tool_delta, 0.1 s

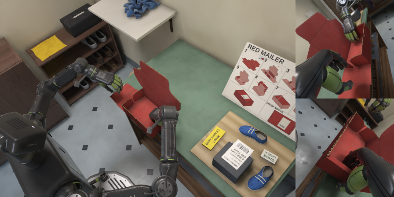R -109 1005 582, 11 99 0, -66 7 75, 52, tips 15 13 124, 21 78 125, 4 81 125, -13 81 121, -27 83 110. L -337 920 768, 27 96 -4, -90 26 34, 40, tips 15 -20 124, 21 -74 125, 4 -74 125, -13 -75 122, -28 -77 109. Base. Camera 1025, -14 79 60, 99 17 0

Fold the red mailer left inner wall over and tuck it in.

R501501513503500500508t500500500i500517500m500500500r500500500l500500500 L503528507509500484506t500503500i500497500m500497500r500497500l500497500 B500500500
